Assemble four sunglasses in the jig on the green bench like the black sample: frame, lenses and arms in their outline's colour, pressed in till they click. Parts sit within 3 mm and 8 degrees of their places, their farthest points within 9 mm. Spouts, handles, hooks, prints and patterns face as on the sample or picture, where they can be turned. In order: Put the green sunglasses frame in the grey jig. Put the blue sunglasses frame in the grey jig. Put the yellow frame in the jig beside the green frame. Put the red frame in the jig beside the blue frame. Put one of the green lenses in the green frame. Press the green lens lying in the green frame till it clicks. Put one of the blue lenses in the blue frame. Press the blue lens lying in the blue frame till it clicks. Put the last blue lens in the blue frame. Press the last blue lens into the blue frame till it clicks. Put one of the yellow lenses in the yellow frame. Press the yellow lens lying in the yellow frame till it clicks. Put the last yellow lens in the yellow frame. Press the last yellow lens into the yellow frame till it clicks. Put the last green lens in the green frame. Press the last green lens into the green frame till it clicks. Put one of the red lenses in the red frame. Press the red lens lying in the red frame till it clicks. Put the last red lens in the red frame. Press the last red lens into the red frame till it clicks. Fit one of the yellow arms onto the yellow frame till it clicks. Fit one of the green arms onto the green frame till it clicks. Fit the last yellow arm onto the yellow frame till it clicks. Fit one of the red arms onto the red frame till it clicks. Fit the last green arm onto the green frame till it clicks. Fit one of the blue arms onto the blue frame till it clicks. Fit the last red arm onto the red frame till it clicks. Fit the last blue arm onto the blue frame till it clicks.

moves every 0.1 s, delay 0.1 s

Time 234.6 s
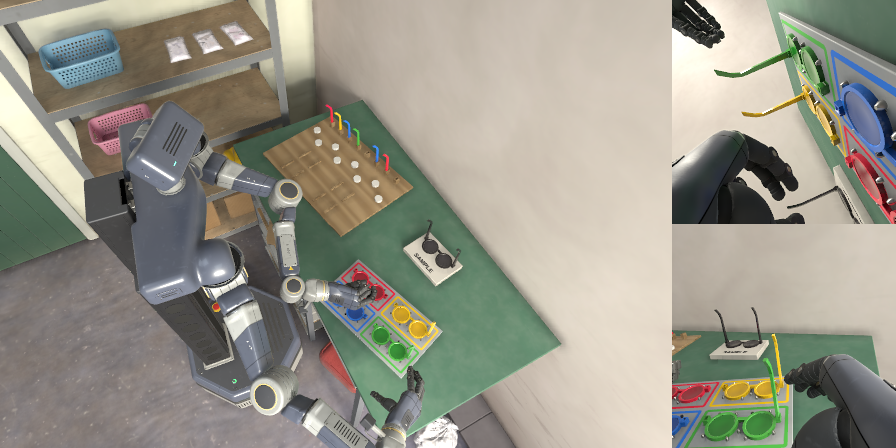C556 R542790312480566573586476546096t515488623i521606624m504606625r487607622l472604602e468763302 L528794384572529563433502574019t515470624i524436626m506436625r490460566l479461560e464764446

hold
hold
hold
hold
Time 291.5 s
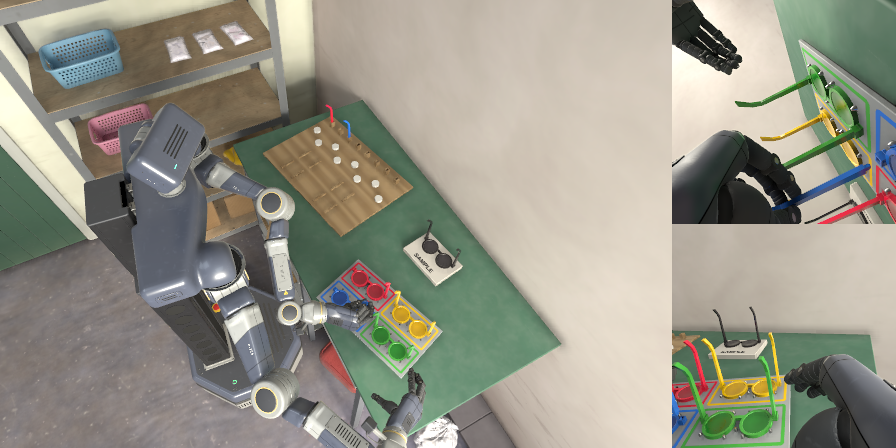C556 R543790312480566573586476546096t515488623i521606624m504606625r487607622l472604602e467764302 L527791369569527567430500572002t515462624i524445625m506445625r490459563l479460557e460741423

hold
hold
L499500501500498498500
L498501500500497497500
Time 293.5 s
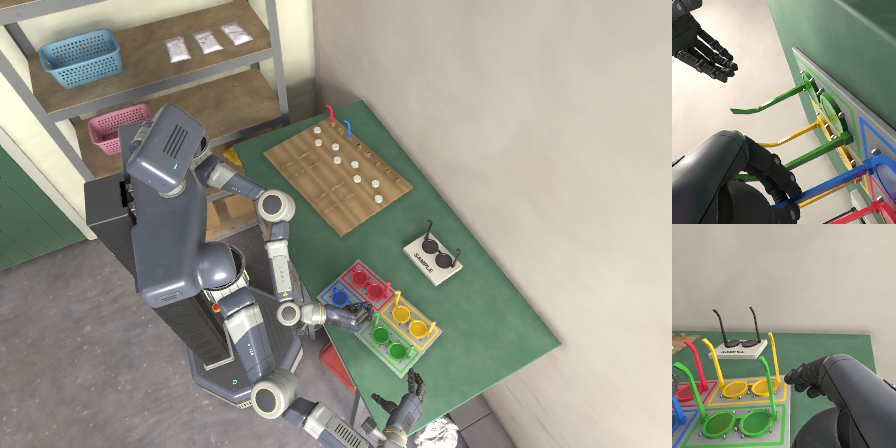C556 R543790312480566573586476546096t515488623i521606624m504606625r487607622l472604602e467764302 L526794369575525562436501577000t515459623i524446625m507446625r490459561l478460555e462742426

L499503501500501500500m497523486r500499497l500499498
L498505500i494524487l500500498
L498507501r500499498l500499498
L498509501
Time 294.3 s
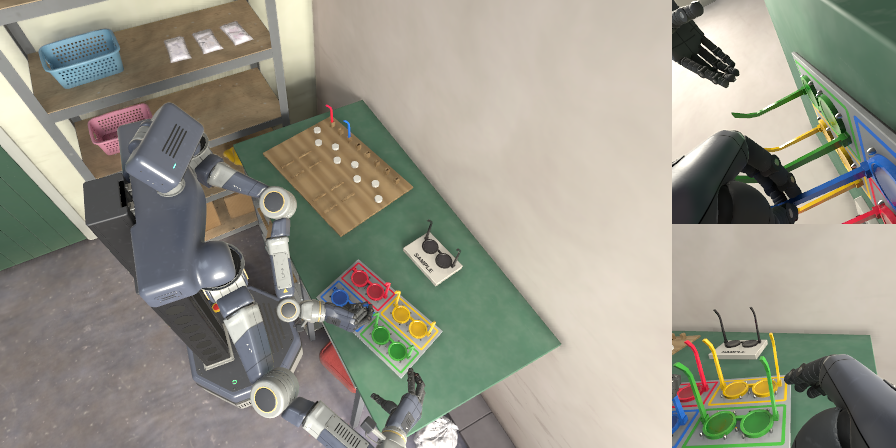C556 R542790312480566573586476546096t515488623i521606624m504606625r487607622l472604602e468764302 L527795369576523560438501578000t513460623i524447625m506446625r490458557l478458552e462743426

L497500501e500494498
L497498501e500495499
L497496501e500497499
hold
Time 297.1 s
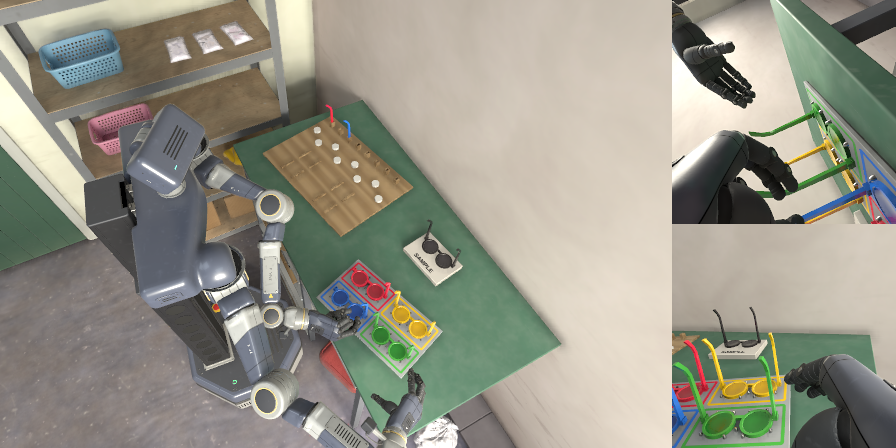C556 R543790312480566573586476546096t515488623i521606624m504606625r487607622l472604602e467764302 L515794361577528557440502580019t515471625i524437625m507436625r490460566l479461559e460742422

hold
B500499499
B501492491
B502481477
B503472466
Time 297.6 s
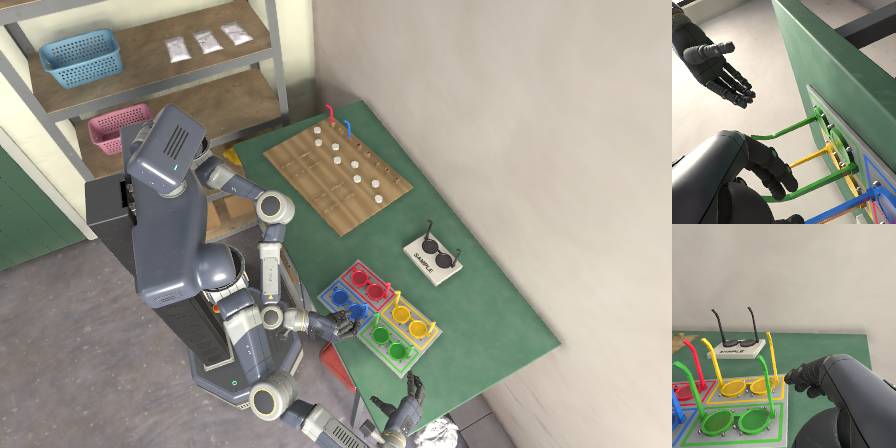C556 R541789305482566573587476543096t515488623i521606624m504606625r487607622l472604602e466764296 L515793355579528554443503582019t515471625i524437625m507436625r490460566l479461559e462742416

B503470465
B503476473
B501489488
hold
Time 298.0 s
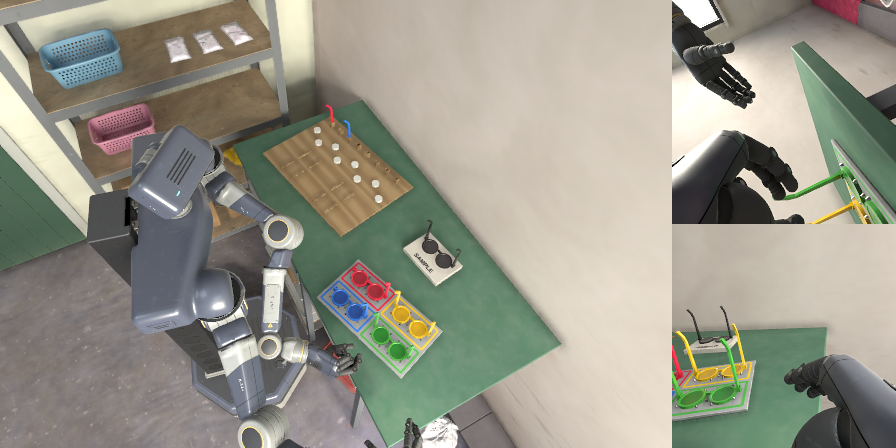C556 R538791281488565575590476535096t515488623i521606624m504606625r487607622l472604602e461764282 L516795333583528548449501586019t515471625i524437625m507436625r490460566l479461559e468742402

hold
hold
hold
hold
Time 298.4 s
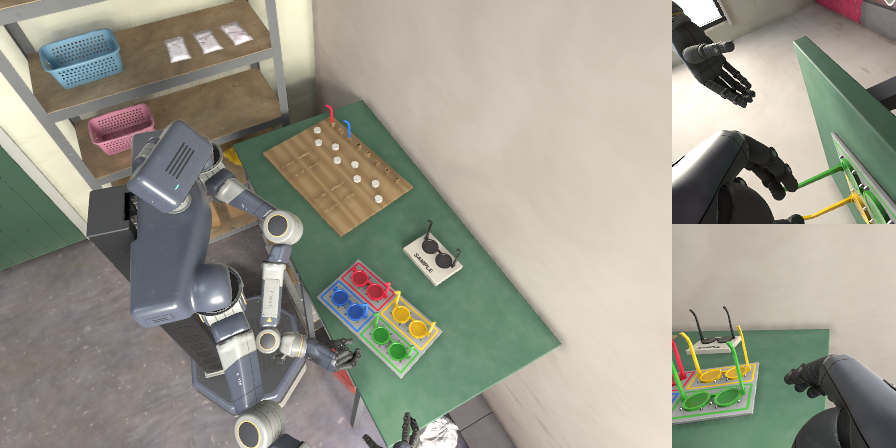C556 R537789285488566574590476536096t515488623i521606624m504606625r487607622l472604602e461764283 L516794337583528548449502586019t515471625i524437625m507436625r490460566l479461559e467742403

hold
hold
hold
hold
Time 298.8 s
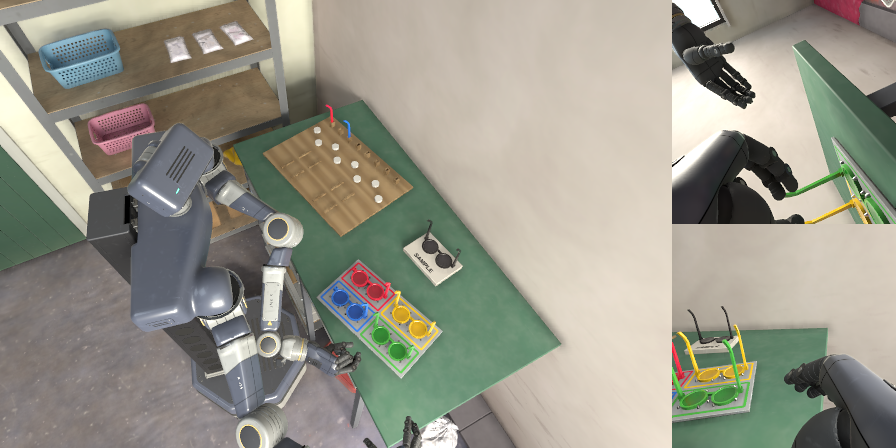C556 R537790284488566574590476536096t515488623i521606624m504606625r487607622l472604602e461764283 L516794336583528548449502586019t515471625i524437625m507436625r490460566l479461559e467742403

hold
Le501512503
L498500500e503522509
Le502525509
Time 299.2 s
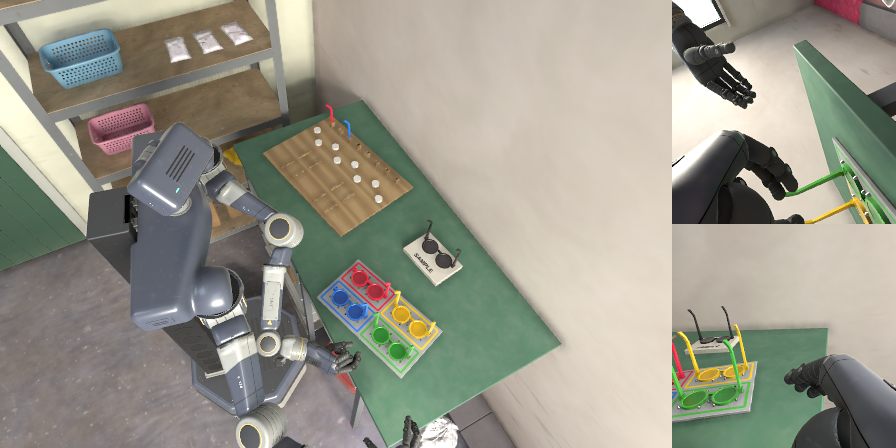C556 R537790284488566574590476536096t515488623i521606624m504606625r487607622l472604602e462764283 L516794336583528548449502586019t515471625i524437625m507436625r490460566l479461559e468746405

Le500526509
Le498526508
Le496526507
Le494526506
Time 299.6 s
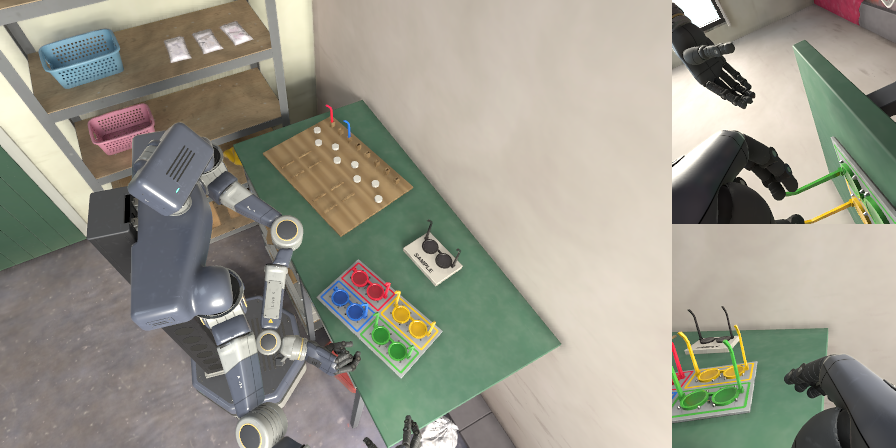C556 R537790284488566574590476536096t515488623i521606624m504606625r487607622l472604602e461764283 L515794336583529548449502586019t515471625i524437625m507436625r490460566l479461559e468758409

Le492525505
Le491524504
Le489523503
Le487523502
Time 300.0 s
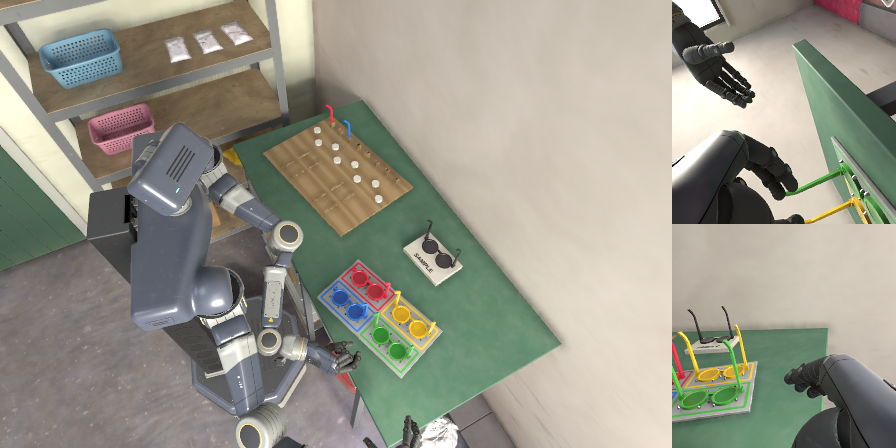C556 R537790284488566574590476536096t515488623i521606624m504606625r487607622l472604602e461764283 L516794336583529548449502586019t515471625i524437625m507436625r490460566l479461559e464769411

Le486522501
Le485520500
L495499499e487514497
L489499496
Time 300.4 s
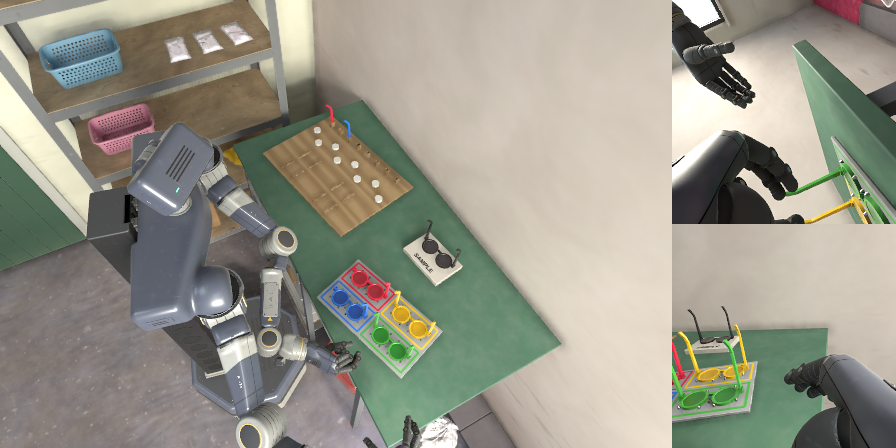C556 R537790284488566574590476536096t515488623i521606624m504606625r487607622l472604602e461764283 L515794336583529549449502586019t515471625i524437625m507436625r490460566l479461559e458777411

L482498497
L477497504
L481496519
L491493537
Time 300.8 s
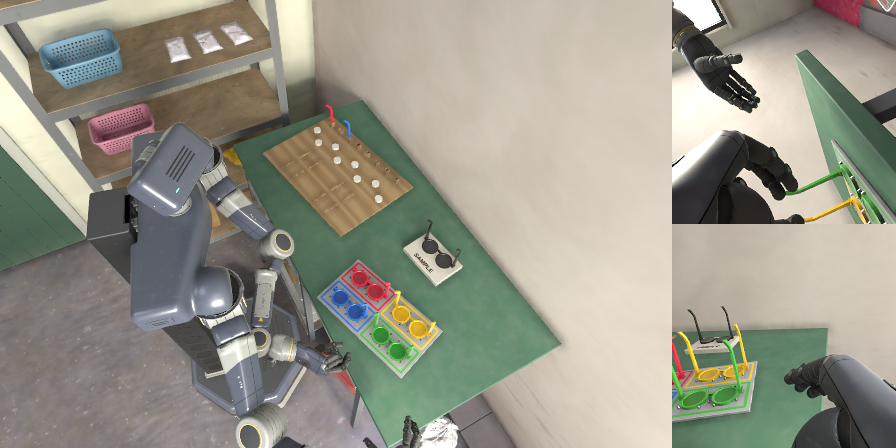C556 R537790284488566574590476536096t515488623i521606624m504606625r487607622l472604602e461764283 L507793338583528548449502586019t515471625i524437625m507436625r490460566l479461559e457780413

L500492549
L504492554
L505492555501499499500
L505491555e499513547
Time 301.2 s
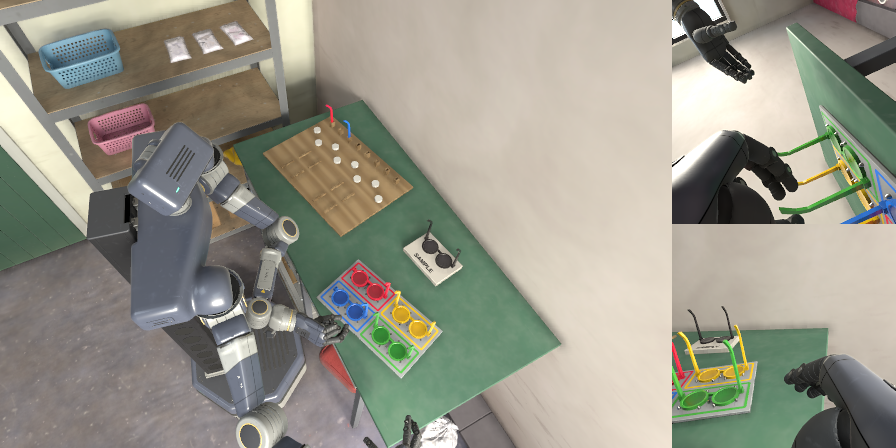C556 R537790284488566574590476536096t515488623i521606624m504606625r487607622l472604602e462764283 L508790360583528548449502586019t515471625i524437625m507436625r490460566l479461559e458789434

L505491555e495512548
L506492556e489513548
L506492556e484512547
L505492555e480510545
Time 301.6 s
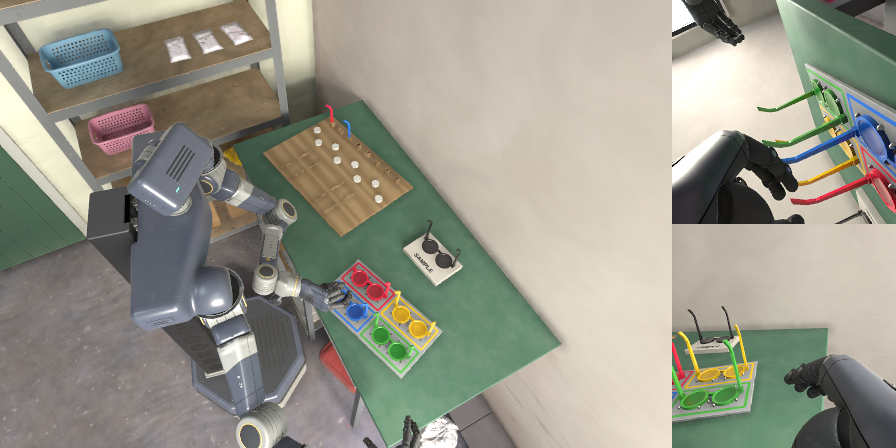C556 R537790284488566574590476536096t515488623i521606624m504606625r487607622l472604602e462764283 L511786385583528548449502586019t515471625i524437625m507436625r490460566l479461559e453795456

L505492554501499499500e476508544
L505492554e473505543
L506492555e472501542
L506492556e472496543
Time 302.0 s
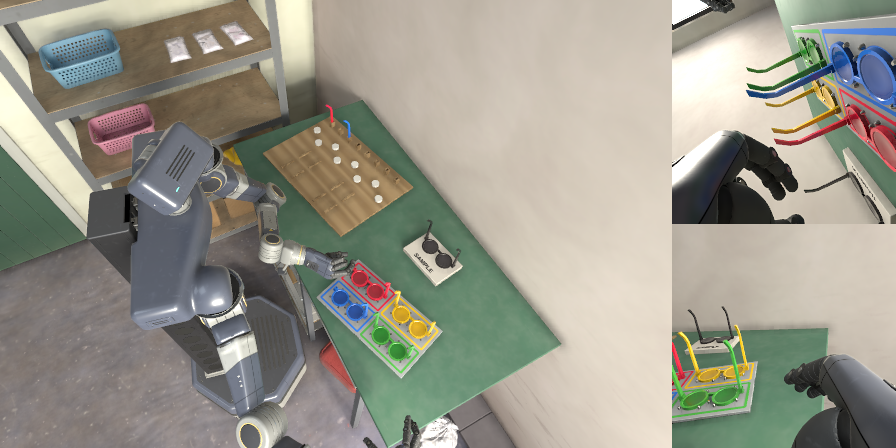C556 R537790284488566574590476536096t515488623i521606624m504606625r487607622l472604602e462764283 L513783408583526549449502586019t515471625i524437625m507436625r490460566l479461559e441797475

L506492556
L506492556501499500500
L505493556
L504493556
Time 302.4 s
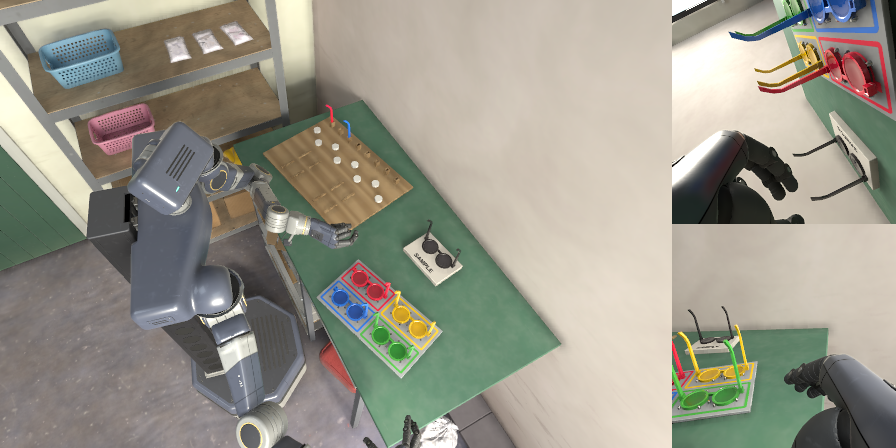C556 R537790284488566574590476536096t515488623i521606624m504606625r487607622l472604602e462764283 L516779433583526549449501586019t515471625i524437625m507436625r490460566l479461559e427791494

L502494556
L500495556
L498496556500500499500
L497498556
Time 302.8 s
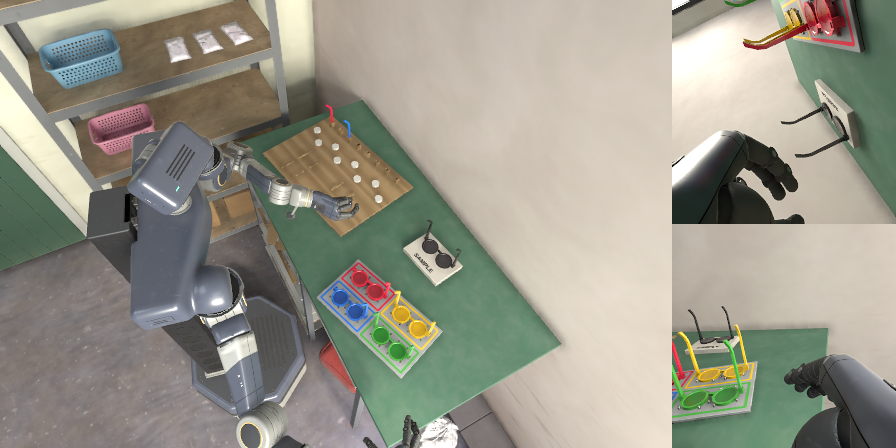C556 R537790284488566574590476536096t515488623i521606624m504606625r487607622l472604602e462764283 L516777457583525549449501586019t515471625i524437625m507436625r490460566l479461559e409778510

L495500556
L493500555
L491502555501499500500
L490503554
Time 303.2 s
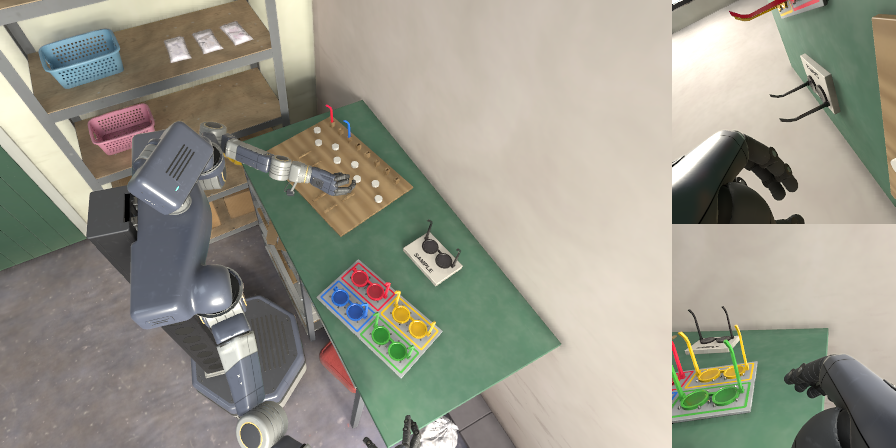C556 R537790284488566574590476536096t515488623i521606624m504606625r487607622l472604602e462764283 L513778482583525550449501586019t515471625i524437625m507436625r490460566l479461559e390763516

L488504553
L486506553
L485506553500500499500
L484506552
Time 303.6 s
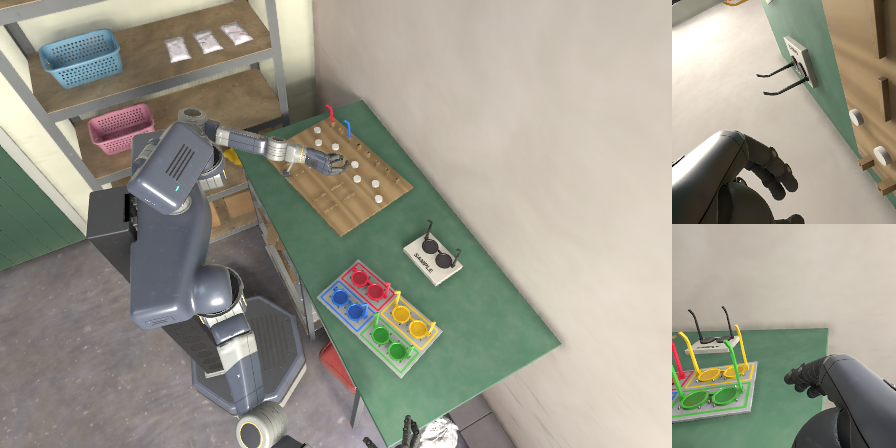C556 R537790284488566574590476536096t515488623i521606624m504606625r487607622l472604602e462764283 L508780505583524550448501586019t515471625i524437625m507436625r490460566l479461559e377750515

L484507552
L484508552501500500500
L484508552
L484507552
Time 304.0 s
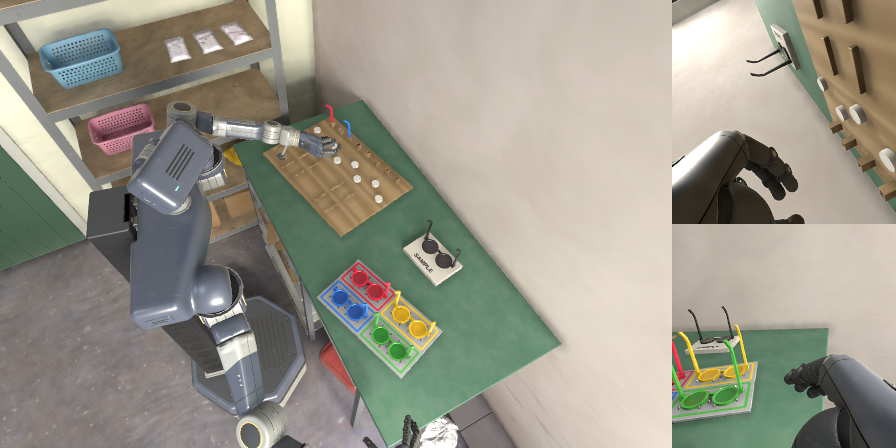C556 R537790284488566574590476536096t515488623i521606624m504606625r487607622l472604602e462764283 L501784529583524550449500586019t515471625i524437625m507436625r490460566l479461559e373744515

L484507552
L484507551500500499500
L484507551
L485507551
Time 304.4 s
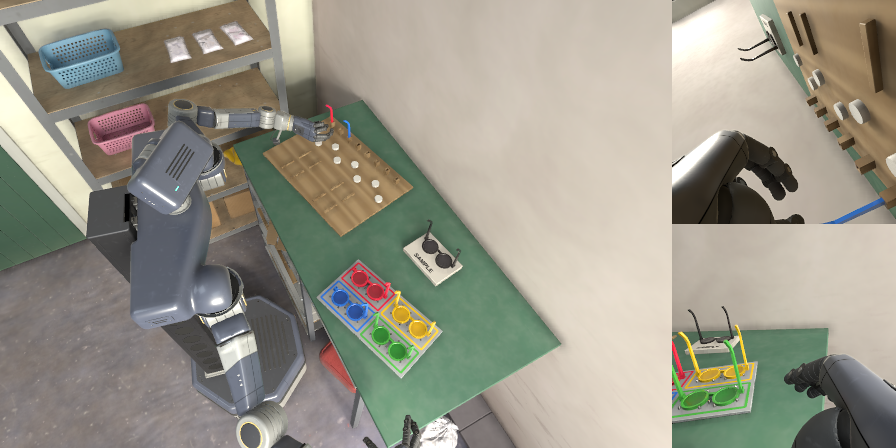C556 R537790284488566574590476536096t515488623i521606624m504606625r487607622l472604602e462764283 L493787552584523550449501586019t515471625i524437625m507436625r490460566l479461559e376743516

L486508550501499500500
L488508547
L494510541
L502512535
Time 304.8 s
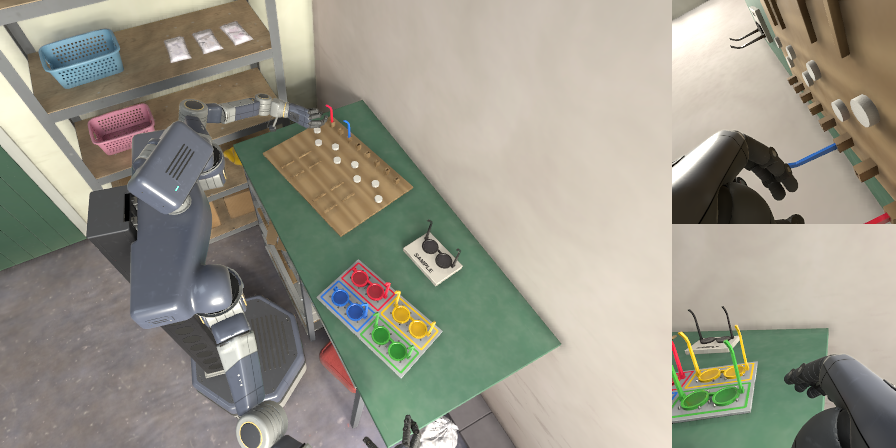C556 R537790284488566574590476536096t515488623i521606624m504606625r487607622l472604602e462764283 L489791572584523550449500586019t515471625i524437625m507436625r490460566l479461559e385747519

L507512525
L509510514
L506506507
hold
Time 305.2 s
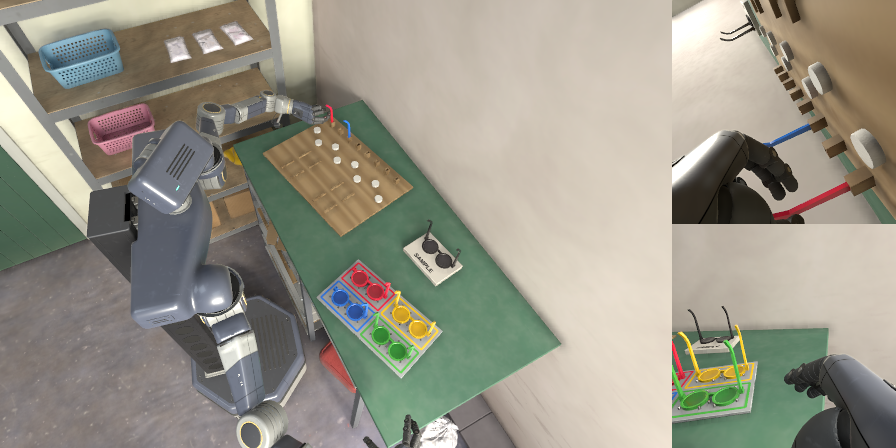C556 R537790284488566574590476536096t515488623i521606624m504606625r487607622l472604602e462764283 L493795580583523550449500586019t515471625i524437625m507436625r490460566l479461559e396751521

L499499500
hold
hold
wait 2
L499499499
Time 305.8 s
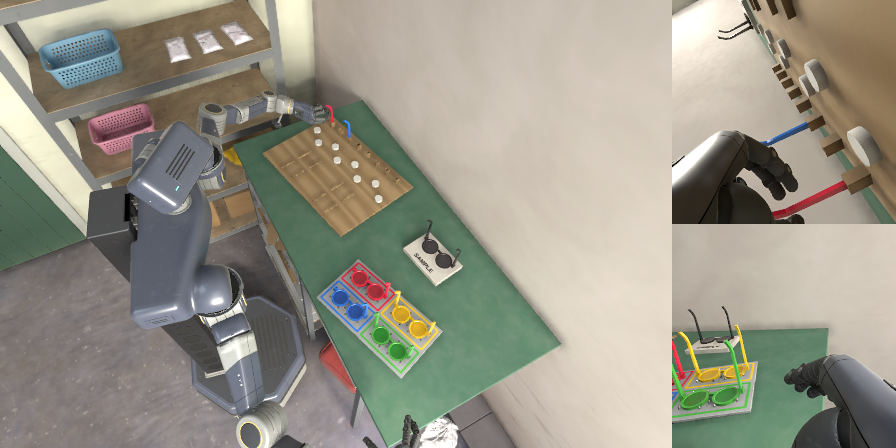C556 R537790284488566574590476536096t515488623i521606624m504606625r487607622l472604602e462764283 L493795580583523550448500586019t515471625i524437625m507436625r490460566l479461559e396751521

hold
hold
L500500500
L504499502
L508498503500501499500
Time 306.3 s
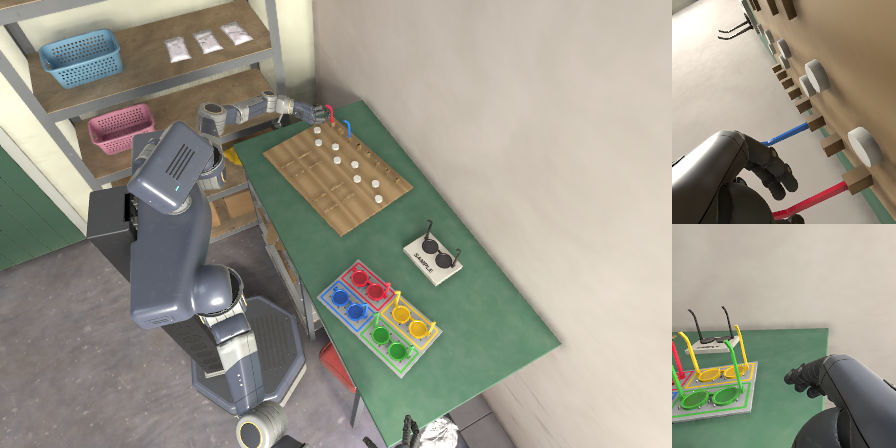C556 R537790284488566574590476536096t515488623i521606624m504606625r487607622l472604602e462764283 L493795580583523551448500585019t515471625i524437625m507436625r490460566l479461559e397751521

L510499504
L509500505
hold
hold
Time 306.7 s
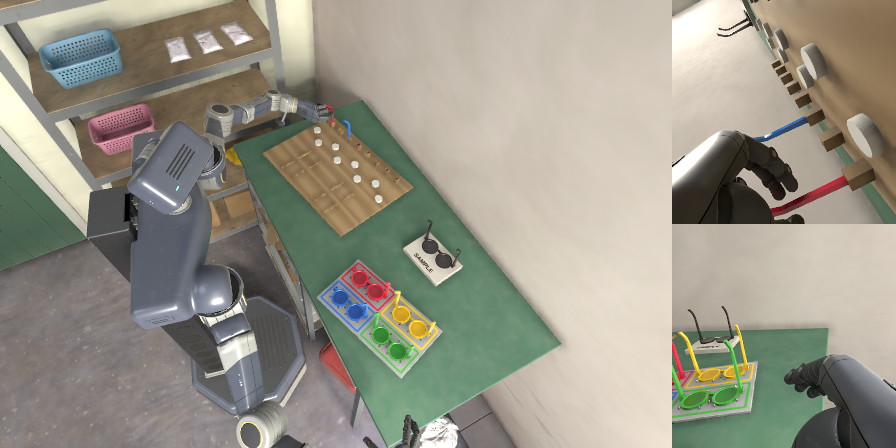C556 R537790284488566574590476536096t515488623i521606624m504606625r487607622l472604602e462764283 L497795582584522550449500586019t515471625i524437625m507436625r490460566l479461559e403752521

hold
L499499500t500495500i500504500m500504500
Lt500494500
Lt500494500i500505500m500505500
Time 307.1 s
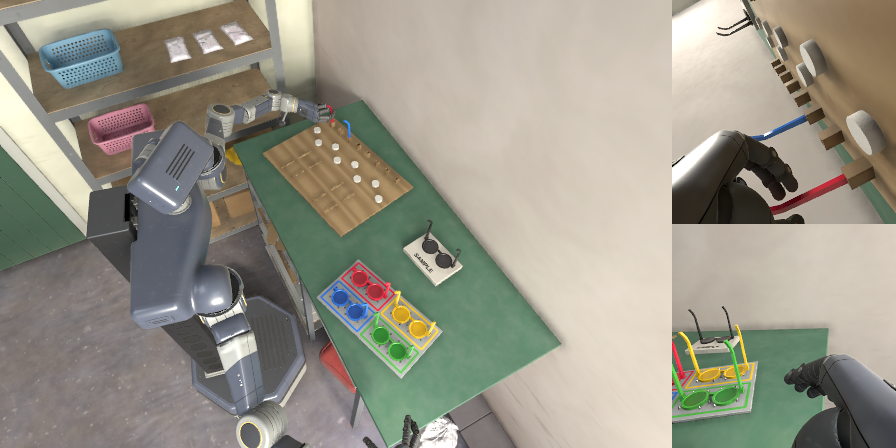C556 R537790284488566574590476536096t515488623i521606624m504606625r487607622l472604602e462764283 L497795582584522550449500586015t515468625i524438625m507438625r490460566l479461559e403752521

Lt500494500i500505500m500505500
Lt500495500i500505500m500505500
Lt500495500i500505500m500505500
Lt500496500i500505500m500505500
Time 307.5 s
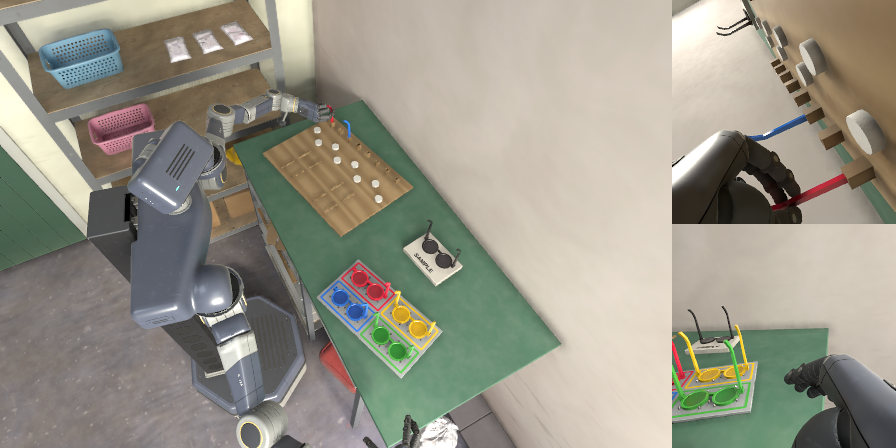C556 R537790284488566574590476536096t515488623i521606624m504606625r487607622l472604602e462764283 L497795582584522550449500586003t515462625i524444626m507444625r490460566l479461559e403752521

Lt500496498i500501499m500501499
Lt500495498i499501499r500500499l500500499
Lr500499498l500500498
hold
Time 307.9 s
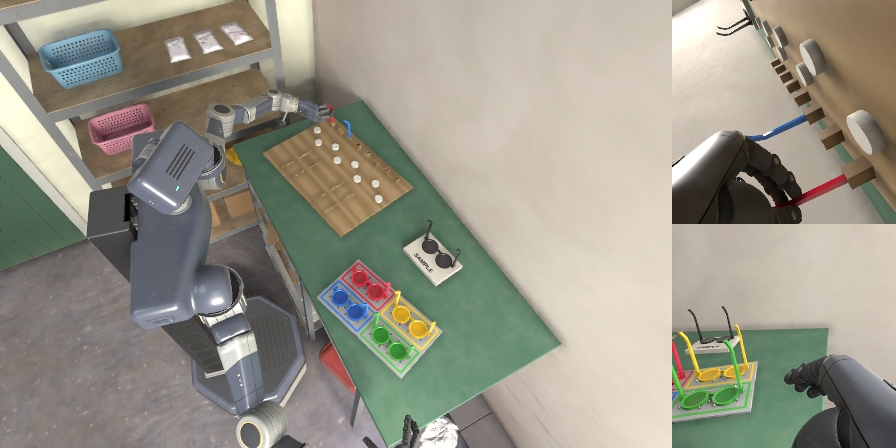C556 R537790284488566574590476536096t515488623i521606624m504606625r487607622l472604602e462764283 L497795582584522550449500586002t515461625i524445626m507444625r490460565l479461559e403752521

Lr500499498
hold
hold
R499498501499501502500 L499494500
R499497502498502504500 L499488500
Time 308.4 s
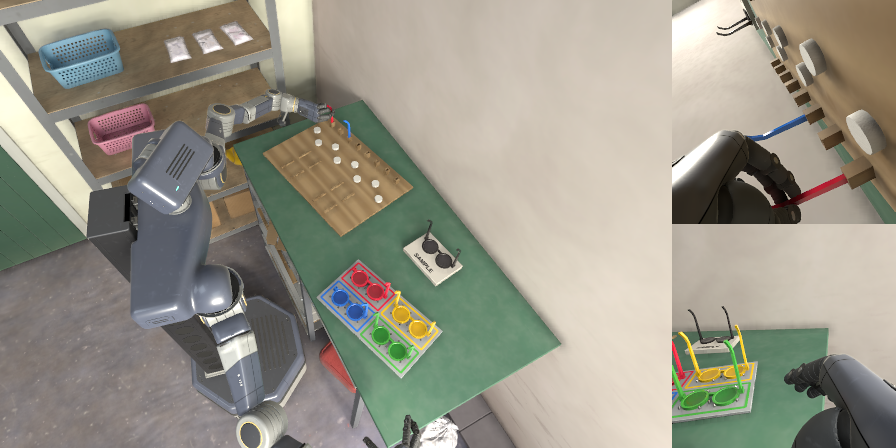C556 R537789285488566574591477536096t515488623i521606624m504606625r487607622l472604602e461764283 L497794582584522550449500586002t515461625i523444626m507444625r490459563l479461557e403752521

R498496503497503508500 L497477499e491482503
R498494505496504512500 L494469496
R498493506496505513500 L482471489
R498493505496505513500 L470477482
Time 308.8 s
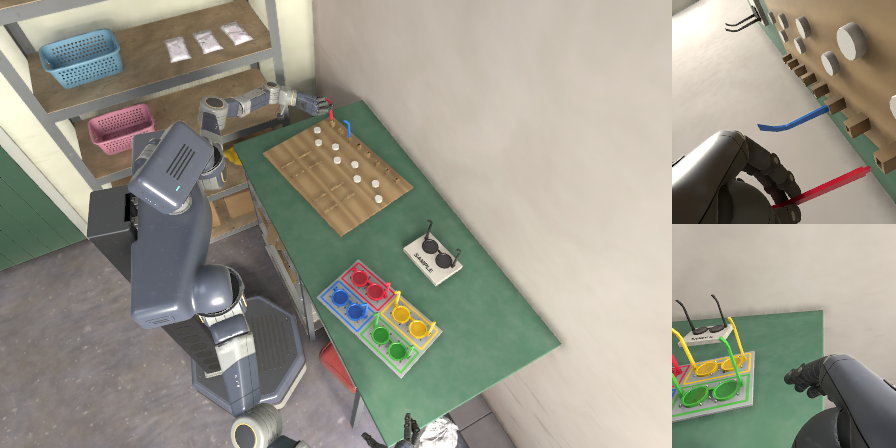C556 R537787287481568571595494531096t515488623i521606624m504606625r487607622l472604602e458764281 L494783580584522550449500586002t515461625i523444626m507444625r490459563l479461557e394743522

R498495504496504510500 L465484481
R498496502498502505500 L469489482
R499498501499501502500 L479494487
L488496492
